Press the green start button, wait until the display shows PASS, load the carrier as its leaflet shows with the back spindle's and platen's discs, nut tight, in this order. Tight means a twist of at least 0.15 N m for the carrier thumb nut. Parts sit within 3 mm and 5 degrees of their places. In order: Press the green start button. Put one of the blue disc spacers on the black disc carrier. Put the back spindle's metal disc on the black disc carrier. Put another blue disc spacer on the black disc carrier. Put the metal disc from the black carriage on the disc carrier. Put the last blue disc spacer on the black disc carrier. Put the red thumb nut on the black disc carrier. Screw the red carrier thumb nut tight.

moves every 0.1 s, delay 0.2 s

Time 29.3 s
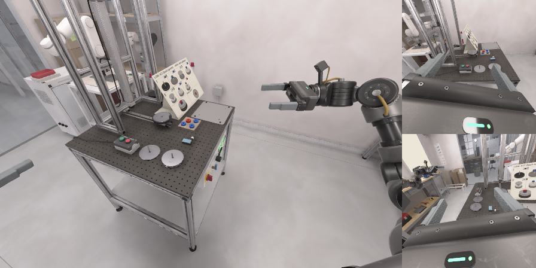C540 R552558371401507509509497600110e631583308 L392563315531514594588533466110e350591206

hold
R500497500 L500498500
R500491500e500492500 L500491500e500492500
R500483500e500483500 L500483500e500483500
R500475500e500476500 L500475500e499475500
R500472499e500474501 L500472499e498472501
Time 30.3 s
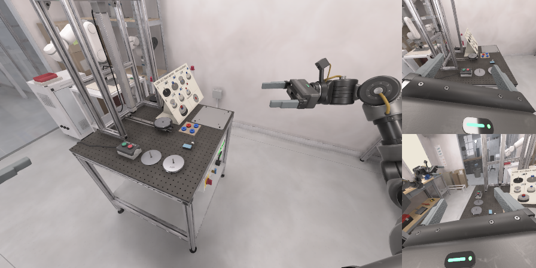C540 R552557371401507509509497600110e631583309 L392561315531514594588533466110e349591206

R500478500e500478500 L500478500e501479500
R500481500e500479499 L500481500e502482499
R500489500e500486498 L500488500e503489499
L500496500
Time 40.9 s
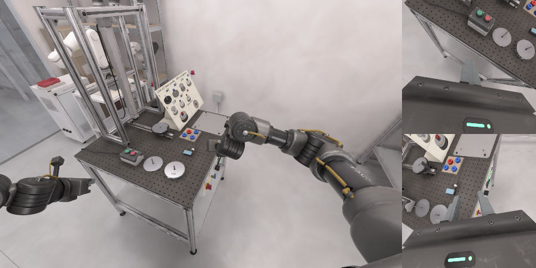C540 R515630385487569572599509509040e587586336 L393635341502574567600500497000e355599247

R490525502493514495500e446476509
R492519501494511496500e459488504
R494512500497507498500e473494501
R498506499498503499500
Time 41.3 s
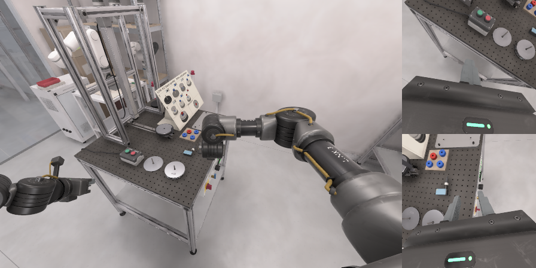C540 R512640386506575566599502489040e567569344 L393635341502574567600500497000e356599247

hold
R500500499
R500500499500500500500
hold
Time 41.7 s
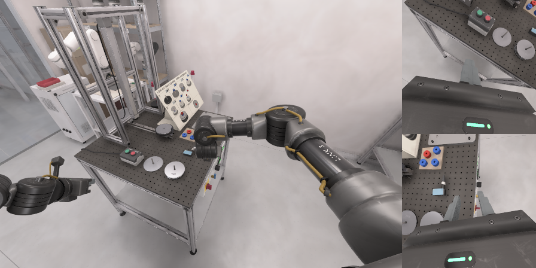C540 R511642386510577563599500484040e560568344 L393635341502574567600500497000e355599247

R500500500
B500500502
B500500507
B500500516
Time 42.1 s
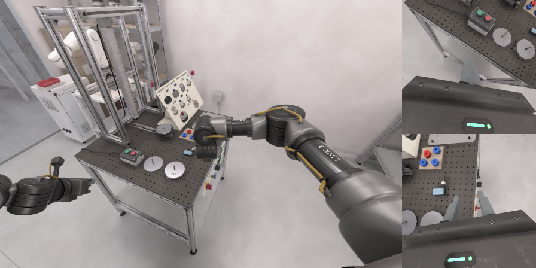C540 R511642386510577564599500484040e560568344 L393635341502574567600500497000e356599247

B500500525
R498499499 L498500499 B500500534
B500500541
B500500548
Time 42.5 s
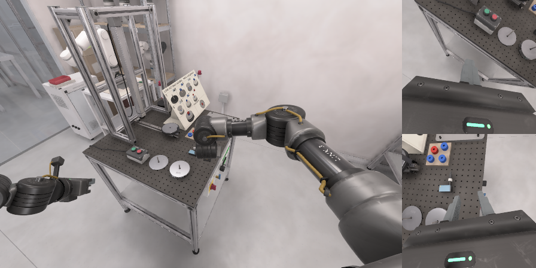C540 R510642386510577563599500484040e561568343 L393635341502574567600500497000e356599249

R499500500 L500500499 B500500555
B500500561
B500500567
L499500499 B500500572
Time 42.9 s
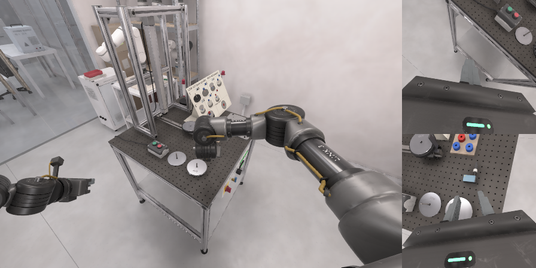C540 R510642386510577563599500484040e562568342 L393635341502574567600500497000e356599250

B500500577
B500500580
R499499499 L500499499 B500500582
B500500584
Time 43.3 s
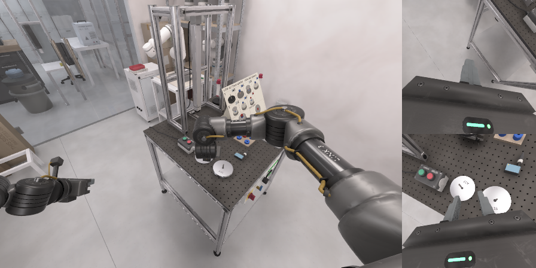C540 R510642386510577563599500484040e563568342 L393635341502574567600500497000e356599251

B500500586
L500500499 B500500585
B500500586
B500500583
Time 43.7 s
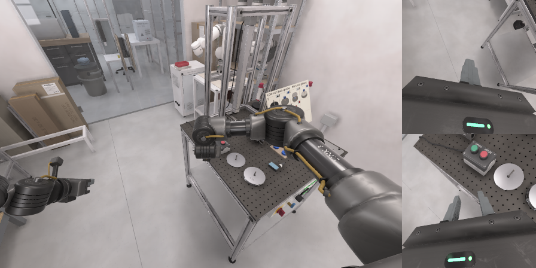C540 R510642386510577563599500484040e563568342 L393635341502574567600500497000e356599251

B500500581
R501500500 B500500577
B500500572
B500500569
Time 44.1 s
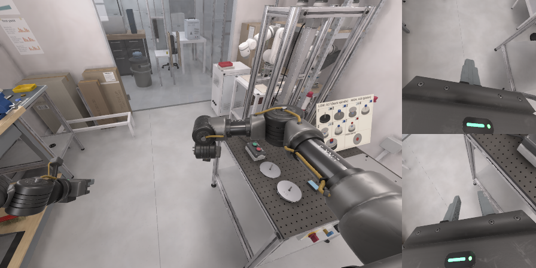C540 R510642386510577563599500484040e563568342 L393635340502574567600500497000e356599250

B500500563
B500500557
R501500500 L501500501 B500500550
B500500541
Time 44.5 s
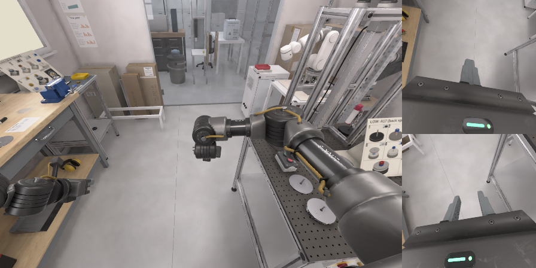C540 R510642386510577563599500484040e562568343 L393635340502574567600500497000e356599250

R502500500 B500500534
B500500526
L501499500 B500500518
R502500500 L502499501 B500500509
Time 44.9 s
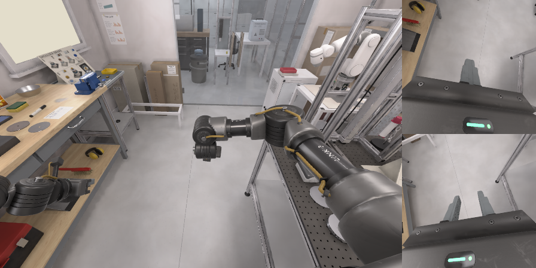C540 R510642386510577563599500484040e561568343 L393635341502574567600500497000e356599248

hold
hold
hold
hold
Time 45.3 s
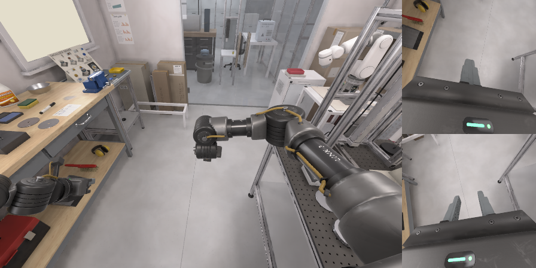C540 R511642386510577564599500484040e560568344 L393635341502574567600500497000e356599247

hold
B499500501
B496500506
B490500515
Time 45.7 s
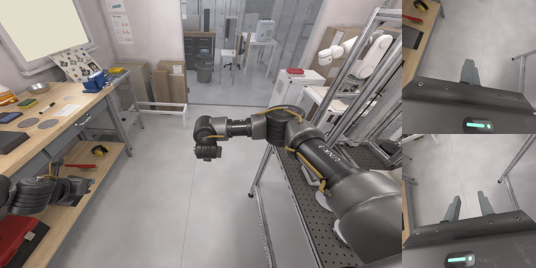C540 R511642386510577564599500484040e560568344 L393635341502574567600500497000e356599247

B484500526
L499499497 B477499537
R498498497 B470499547
L499499497 B464498554
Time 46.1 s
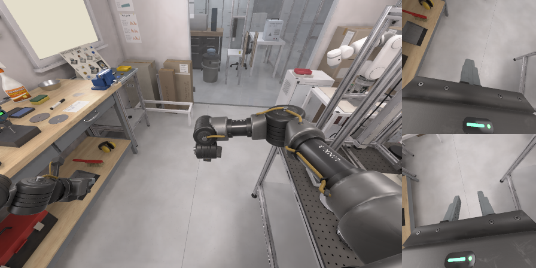C540 R510642386510577563599500484040e561568344 L393635341502574567600500497000e355599250

R499499499 B459498561
B455497568
L500499498 B451497574
B449496577
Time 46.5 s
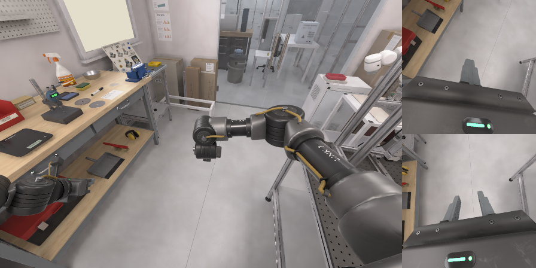C540 R510642386510577563599500484040e562568344 L393635341502574567600500497000e356599253

B447496580
R500499499 B446496582
B446496580
B446496580
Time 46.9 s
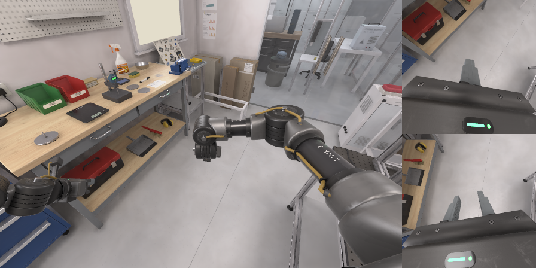C540 R510642386510577563599500484040e563568345 L393635340502574567600500497000e356599254

B448496579
R501500500 B450496576
B454496570
B457497563
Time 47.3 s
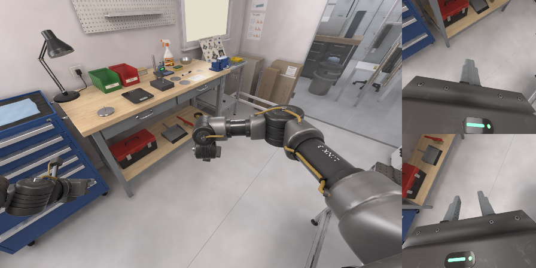C540 R510642386510577564599500484040e562568345 L393635341502574567600500497000e356599254

R502501501 B463497555
L502500502 B468498546
B474498538
R501501501 B480499527
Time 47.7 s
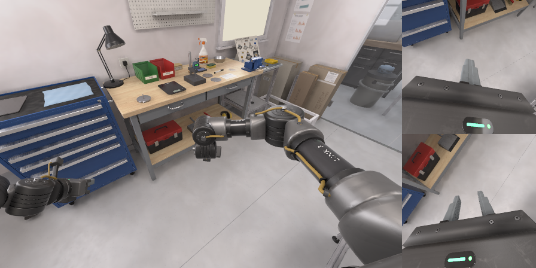C539 R510642387510576564599500484040e561568345 L393635341502574567600500497000e355599252

R502501501 B487499519
L501501502 B494499509
R502501502 L502501503 B497499505
L501501503 B494499504
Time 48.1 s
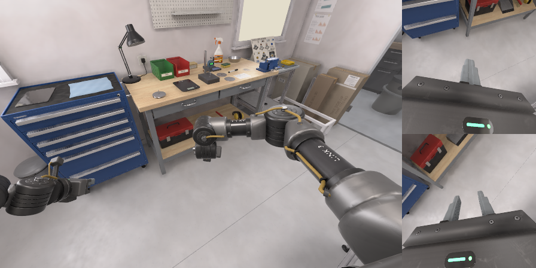C539 R510642386510576564599500484040e560568345 L393635341502574567600500497000e355599248

B487499506
B480499507
B474499507
B468499506
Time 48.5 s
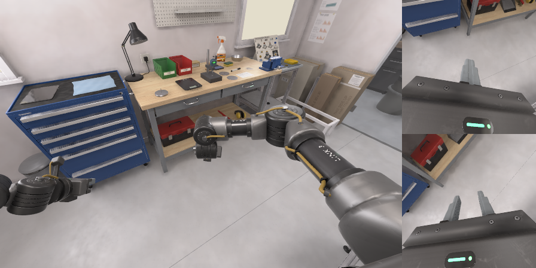C540 R511643386510577563599500484040e560568343 L393635340502574567600500497000e355599248

B462499507
B457499509
B452499511
B448499512
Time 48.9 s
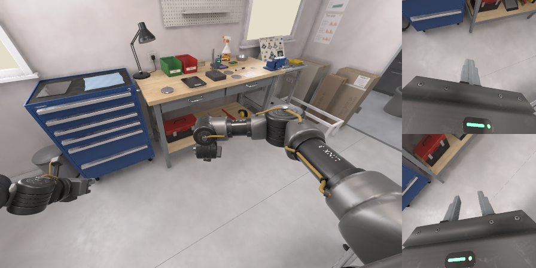C540 R511642386510577563599500484040e560568345 L393635341502574567600500497000e355599250

B442499513
B438500515
B436500516
B432499520
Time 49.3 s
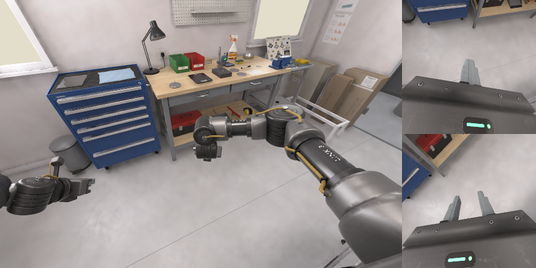C540 R511642386510577563599500484040e560568347 L393635341502574567600500497000e355599251

B429499522
R499499499 L499499498 B427499521
B426499522
B425499524
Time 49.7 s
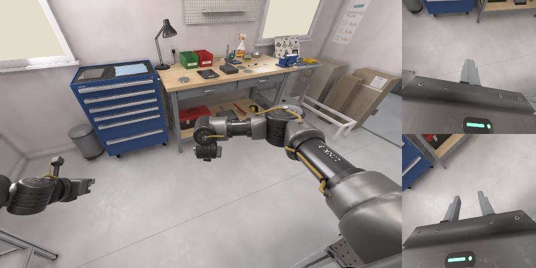C540 R511642386510577563599500484040e560568347 L393635341502574567600500497000e355599252

R500500500 B423499524
B425499524
B424499525
B425499525
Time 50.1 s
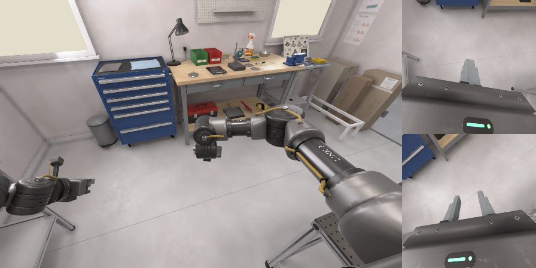C540 R510642386510577564599500484040e560568347 L393635341502574567600500497000e355599252

B427499524
B429499524
B432499523
B434499523
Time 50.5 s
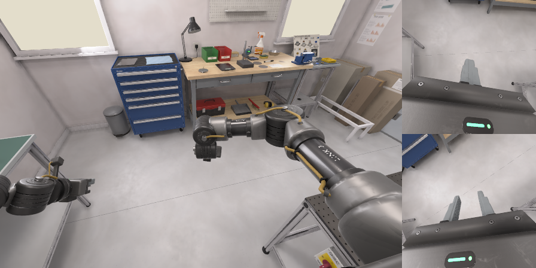C540 R510642386510577564599500484040e560568347 L393635341502574567600500497000e355599252

B438499521
B443499519
B446499518
R501501501 L501501502 B451499516
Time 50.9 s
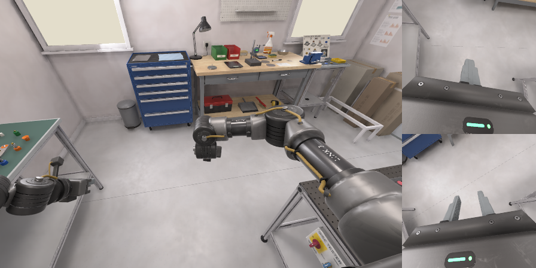C539 R510642387510576564599500484040e560568347 L393634341502574567600500497000e355599252

B457499513
B463500511
B467500510
B473500509
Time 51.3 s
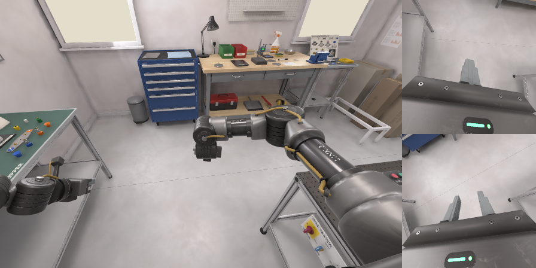C539 R510642386510576564599500484040e560568346 L393634341502574567600500497000e355599251

B479500508
B486500505
B493500504
B497500504
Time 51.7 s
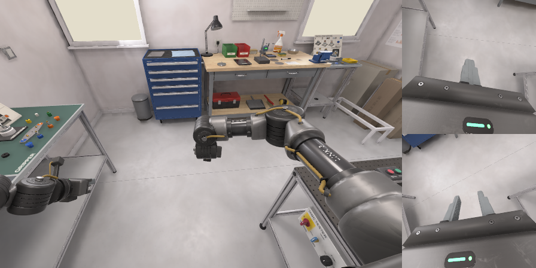C539 R510642386510576564599500484040e560568345 L393635341502574567600500497000e355599249

B495500510
B488500521
B481499533
R499497496 L499498495 B475499544
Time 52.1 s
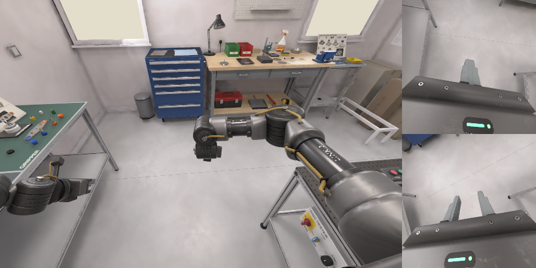C540 R510643386510577563599500484040e560568343 L393635340502574567600500497000e355599248

R498498497 B469498553
L499499498 B464498561
B461498567
R500499499 B457497573
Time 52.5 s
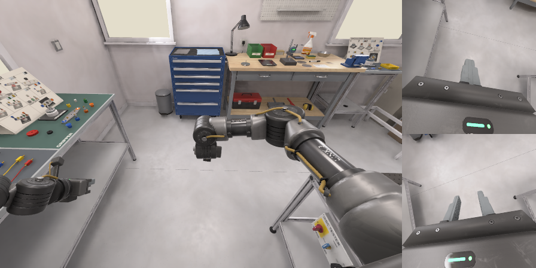C540 R510642386510577563599500484040e562568344 L393635341502574567600500497000e356599252

B455497578
B453496580
B454496579
L501500500 B453496580
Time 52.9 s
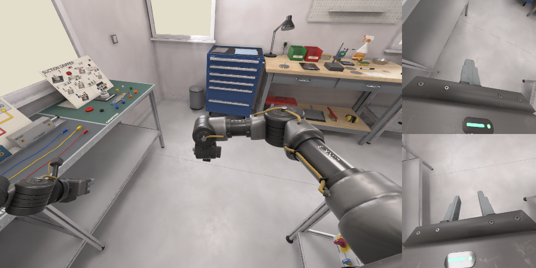C540 R510642386510577563599500484040e562568345 L393635341502574567600500497000e356599253

B456497574
B459497569
B462497565
B467498557
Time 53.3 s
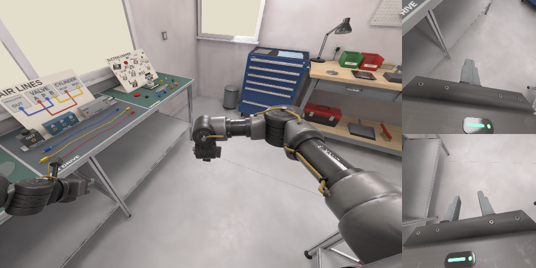C539 R510642386510576564599500484040e562568345 L393635341502574567600500497000e356599253

L501500501 B473498545
R502501502 B479499536
L502501503 B485499526
R503501502 B491499515
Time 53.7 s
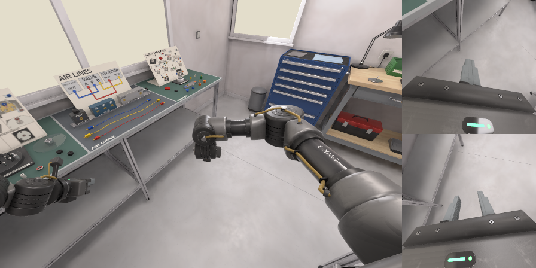C539 R510642386510576564599500484040e561568345 L393635341502574567600500497000e356599251

R502501501 L501501503
hold
L501500502
hold
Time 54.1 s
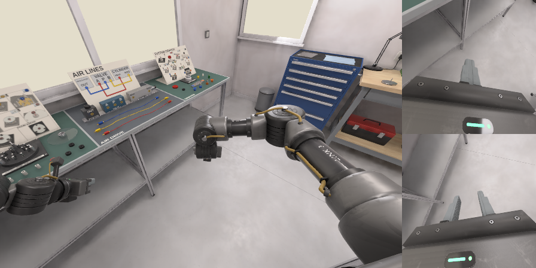C539 R511642386510576564599500484040e560568344 L393635341502574567600500497000e355599247

hold
hold
hold
hold
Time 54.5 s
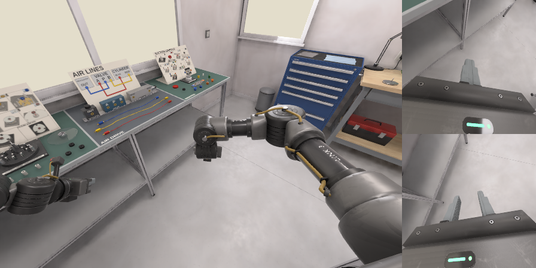C540 R511642386510577564599500484040e560568344 L393635341502574567600500497000e356599248

B500500500
B496500501
B488500502
B477500502
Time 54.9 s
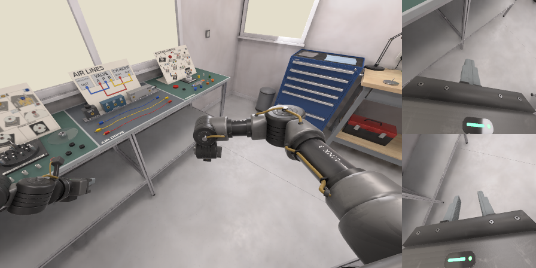C540 R511642386510577563599500484040e560568344 L393635341502574567600500497000e355599247

B468500502
B459500502
B451500504
B444500505
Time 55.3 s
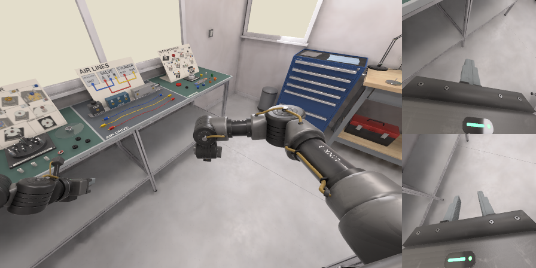C540 R511642386510577563599500484040e560568345 L393635341502574567600500497000e355599249

B439500507
B433500509
B430500511
B430500511
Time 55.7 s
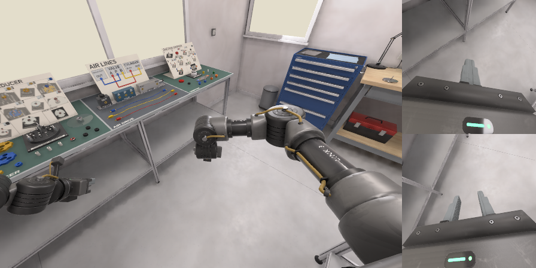C540 R511642386510577563599500484040e560568347 L393635341502574567600500497000e355599251

B429500512
B430500512
B433500513
B436500513
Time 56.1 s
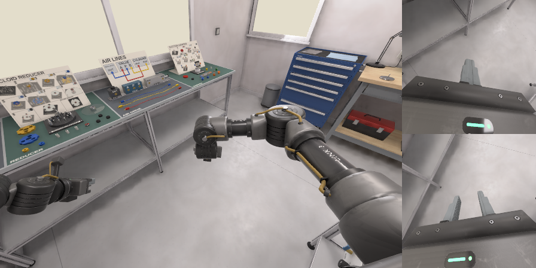C540 R511642386510577564599500484040e560568347 L393635341502574567600500497000e355599252

B443500512
B449500510
B456500508
B464500507
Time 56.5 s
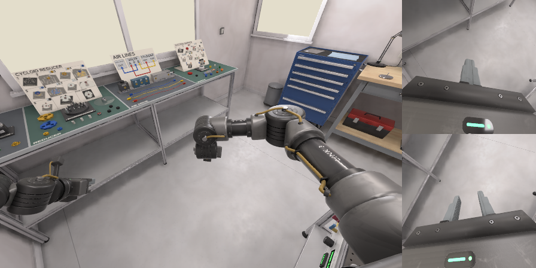C539 R510642387510576564599500484040e560568347 L393634341502574567600500497000e355599251

B473500506
B483500504
hold
B499500496
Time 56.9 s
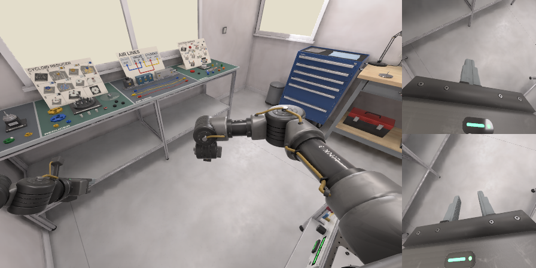C539 R510642387510576564599500484040e560568346 L393634341502574567600500497000e355599249

B501500489
B500500480
L502499499 B500500471
R502499499 B500500463
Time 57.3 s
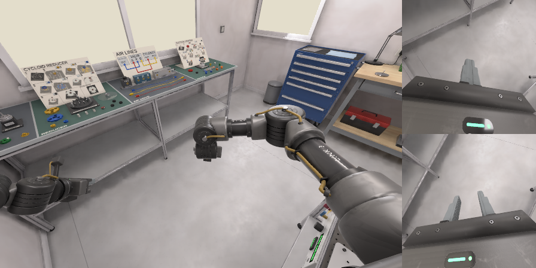C540 R511642386510577563599500484040e559568344 L393635341502574567600500497000e356599246

R502500500 B500500454
L501500502 B500500448
B500500441
B500500436
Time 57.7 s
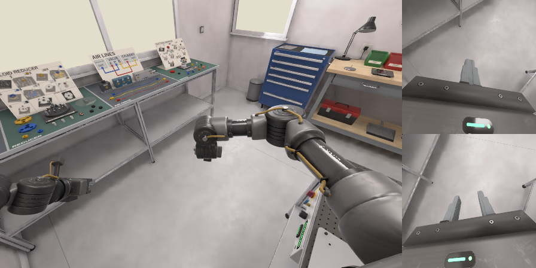C540 R511642386510577563599500484040e558568345 L394635341502574567600500497000e355599245

R502499499 L501499500 B500500429
B500500425
B500500421
L501500500 B500500419
